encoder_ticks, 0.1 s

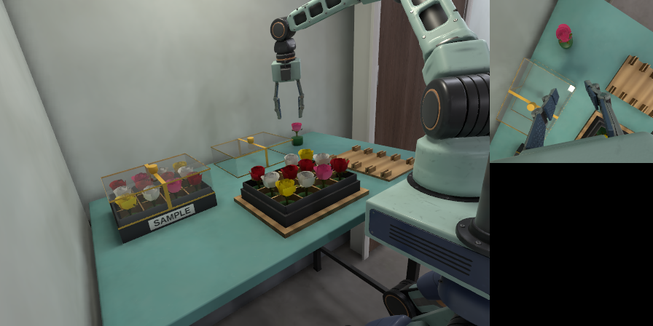R joints 43 41 60 83 -43 72 66, 596 -84 174, 10 -9 -99, -70 -71 -1, 64. Torso joints 295. Base. Camera -174 558 371, 82 -45 -35, -52 -84 -12
2542,2519,2730,2994,1553,2871,2794,64,295,0,0,2048

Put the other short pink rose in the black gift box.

2512,2577,2695,2875,1535,2905,2728,64,295,0,0,2048
